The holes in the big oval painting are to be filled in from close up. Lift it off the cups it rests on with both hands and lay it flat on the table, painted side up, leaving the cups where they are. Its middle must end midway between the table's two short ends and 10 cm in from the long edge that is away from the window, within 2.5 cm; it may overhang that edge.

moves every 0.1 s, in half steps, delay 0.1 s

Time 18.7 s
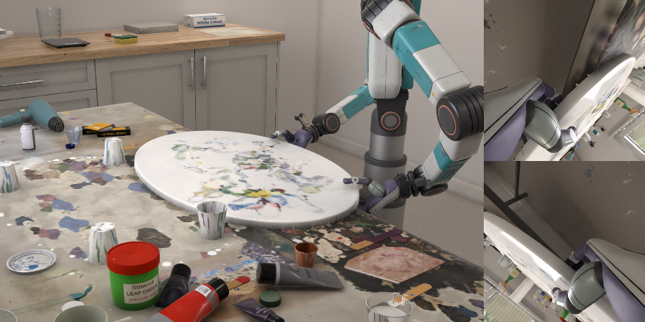C519 R526643706427466440467593486030t515526622i521572623m504571623r487569619l472572608e630600777 L568643611407465511536408516029t515473622i521428622m504430622r488431619l472429608e618578559

Rm500498499 Li500503500
Ri500495500 Li500503501m500501500
Rm501497499 Li500504501
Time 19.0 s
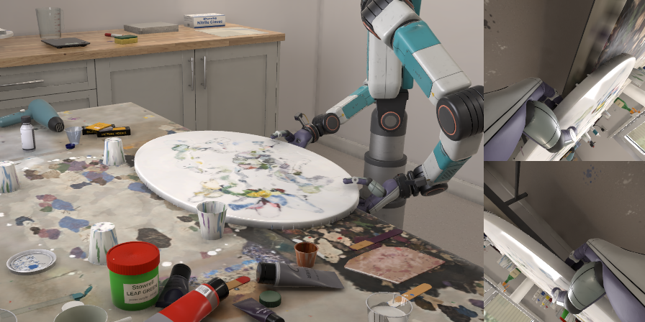C519 R526643706428466440467593486030t515526622i521571623m504570623r487569619l472572608e630600777 L568643611407465511536408516029t515473622i521428622m504430623r488431619l472429608e618578559

hold
Ri500494499 Lm501501500
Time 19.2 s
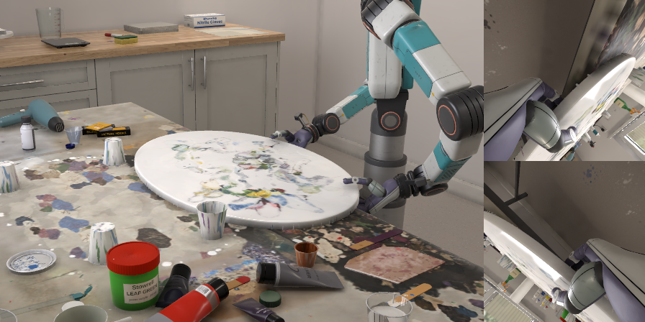C519 R526643706428466440467593486029t515526622i521571623m504570623r487569619l472572608e630600777 L568643611407465511536408516029t515473622i521428623m504431623r488431619l472429608e618578559

Rt500498500i500497499m500500499r500502501l500501500 Lt500502500i500502500m501499500r500498500l500498500
R501498504t500495500i500501499m500504499r500505501l500504499 L503498497t500505500i500498500m500495500r500495500l500494500
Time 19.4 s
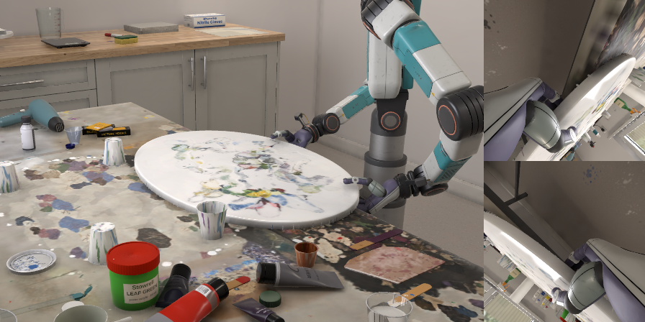C519 R526643706428466440467593486030t515526622i521571623m505570623r487570619l473572608e630600777 L568643611407465511536408516029t515474622i521429623m504431623r488430619l472429608e618578559

R504498510t500492500i500506500m500509500r500508500l500508499 L508498491t500509500i500493499m500492500r500492500l500492499
R512498522t500490500i500510500m500512500r500510500l500508499 L521500481t500510500i501489499m500489500r500490500l500490498
